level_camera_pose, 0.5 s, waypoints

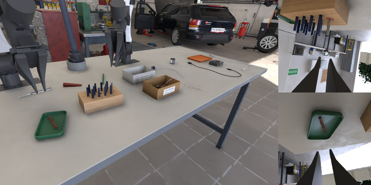R -273 220 395, 44 77 -46, 74 -2 68, 17. L -83 187 558, -4 47 -88, 100 -1 -5, 14. Camera 318, 3 48 88, 100 -6 0
R432555349544577454574498568017 L479547389496547412600499495014

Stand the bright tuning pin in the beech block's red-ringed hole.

L479545392496548412600499495014
